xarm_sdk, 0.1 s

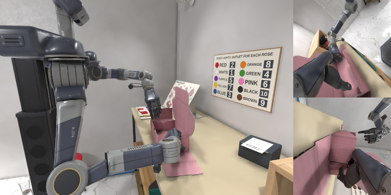R 514 -128 43, 80 34 -50, -26 94 22, 0, tips 18 35 107, 20 50 107, 6 46 62, -10 43 56, -22 42 51. L 413 48 148, 18 -5 -98, 11 99 -3, 86, tips 15 3 125, 21 -97 126, 4 -100 125, -12 -101 122, -28 -101 104. Base. Camera 229 -733 414, 19 96 -21, 98 -20 -2
right.set_servo_cartesian([514.0, -128.1, 42.9, 156.3, 57.1, 175.4])
right.set_gripper_position(0)
right.move_thumb(18.5, 35.3, 106.7)
right.move_index(19.7, 49.7, 107.3)
right.move_middle(6.4, 45.8, 61.9)
right.move_ring(-9.9, 42.8, 55.7)
right.move_little(-22.0, 42.0, 51.0)
left.set_servo_cartesian([412.9, 47.7, 148.3, -178.4, 10.4, 173.7])
left.set_gripper_position(766)
left.move_thumb(14.6, 2.8, 124.6)
left.move_index(21.0, -97.2, 125.8)
left.move_middle(3.9, -100.2, 125.2)
left.move_ring(-12.1, -100.8, 122.0)
left.move_little(-28.0, -100.7, 104.2)
base.move(0.0, 0.0, 0.0)

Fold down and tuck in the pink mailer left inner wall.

right.set_servo_cartesian([514.1, -126.4, 34.6, 156.8, 58.3, 176.1])
right.move_thumb(19.6, 52.7, 96.4)
right.move_index(22.8, 36.1, 97.1)
right.move_middle(6.5, 45.4, 63.0)
right.move_ring(-10.2, 42.2, 55.8)
right.move_little(-21.6, 42.0, 51.1)
left.set_servo_cartesian([426.7, 84.2, 153.4, -173.1, 11.8, 173.7])
left.set_gripper_position(598)
left.move_thumb(14.7, -8.5, 124.2)
left.move_index(21.0, -86.6, 125.6)
left.move_middle(3.8, -88.6, 125.2)
left.move_ring(-12.1, -90.2, 121.9)
left.move_little(-28.0, -94.2, 107.6)
base.move(0.0, 0.1, 0.0)
